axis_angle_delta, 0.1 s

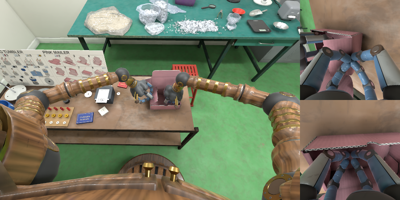R 624 -57 23, 10 17 -98, 58 79 19, 14, tips 0 -16 178, 18 0 179, 0 18 179, -19 1 179. L 601 81 71, 8 -56 -82, -79 46 -40, 8, tips 0 18 167, 10 1 163, -2 -10 163, -11 2 164. Base. Camera 101 11 858, 52 7 -85, 14 -99 0

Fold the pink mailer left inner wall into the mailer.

right position: -0.1 -0.1 -1.1; rotation: 0.95 0.33 -0.02 0.5; gripper: 3.7; thumb: 0.0 -2.3 1.0; index: 0.1 0.0 0.0; middle: 0.0 0.0 0.0; ring: 0.0 -0.1 0.0
left position: 0.0 -0.4 -0.6; rotation: 0.99 0.15 0.00 6.0; gripper: 1.9; thumb: 0.0 0.4 0.6; index: 0.6 -0.1 0.8; middle: 0.2 -0.7 0.8; ring: -0.5 -0.2 0.7
base: 0.0 0.0 0.0
